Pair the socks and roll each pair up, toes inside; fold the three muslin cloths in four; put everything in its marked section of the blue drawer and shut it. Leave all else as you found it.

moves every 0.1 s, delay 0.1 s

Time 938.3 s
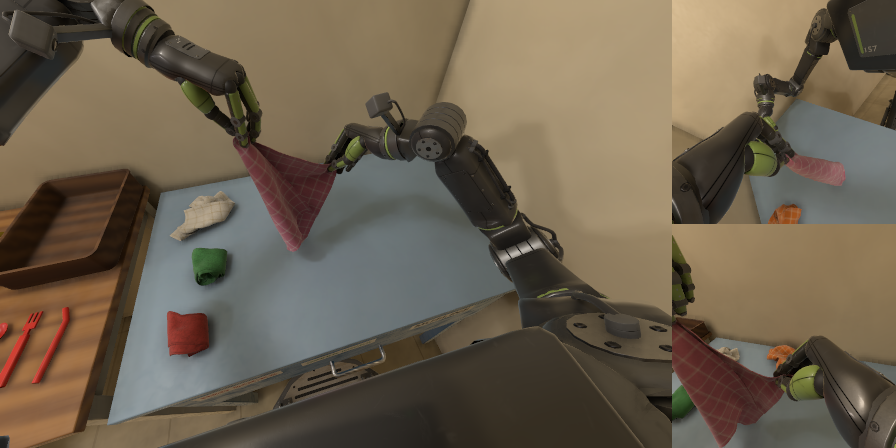C552 R500579351439579495476487596000t516545623i522552626m503547625r488547622l472549609e589594305 L463552333521598498403521512000t509454622i521453625m504447627r488453622l472452609e398539281 E485552

R512486494506501488500 L499511497500509500500
R511486494505501487500 L500511498500510500500
R511486494505501487500 L501510498500510500500
R511486494506501487500 L502511498500510500500
R510486494506501488500 L502511499500509501500
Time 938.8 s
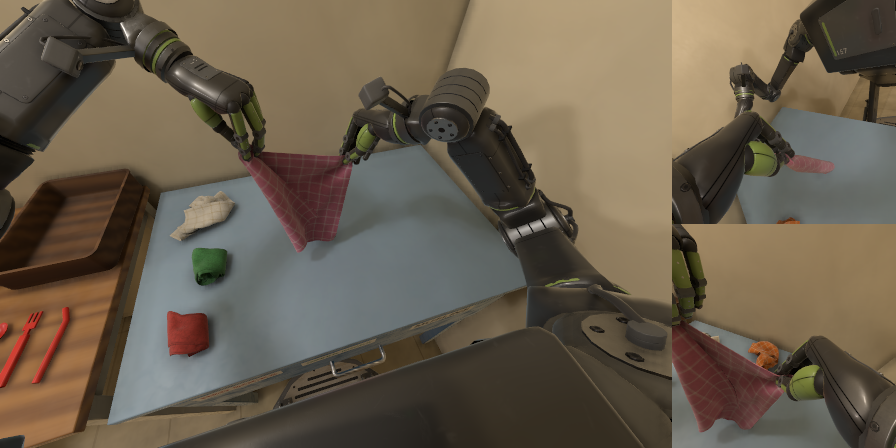C552 R507572349458591505475483595000t516545623i522552626m503547626r488547622l472549609e590583311 L463558332520598494407521530000t509454622i521453624m504447627r488453622l472452609e402543284 E485552

R508487494505501489500t506538476 L502509499500508501500
R506489495503501490500 L502508498500507500500e508499506
R505490496503501492500 L501507498500506500500e507500505
R504492496503500494500e501487504 L500505499500505500500
R503495496502500496500e504487502 L500503499500503500500
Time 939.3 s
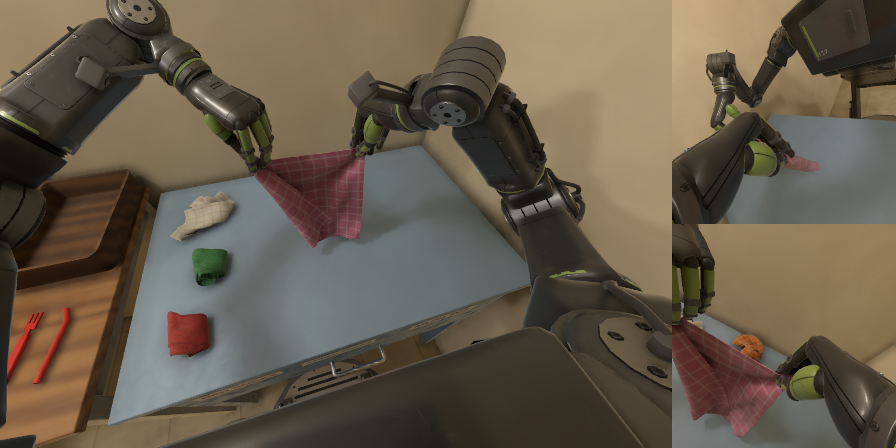C552 R513567347477596514474480594000t515545623i522552626m503547626r488547622l472549609e588575316 L465564332518598491412521543000t509454622i521453624m504447627r488453622l472452609e406544287 E485552

R502496498t506537476e506489500 L500501498501502500500
R501497498500500499500
R500498499
hold
L499499499
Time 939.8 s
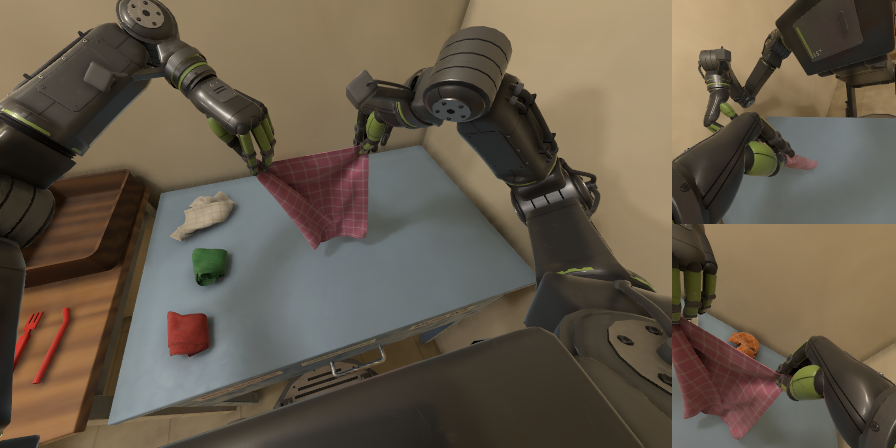C552 R514565346481597516473480594000t515545623i522552626m503547626r488547622l472549609e590570316 L465565332518598491414520546000t509454622i521453624m504447627r488453622l472452609e407545288 E485552

hold
hold
hold
hold
hold
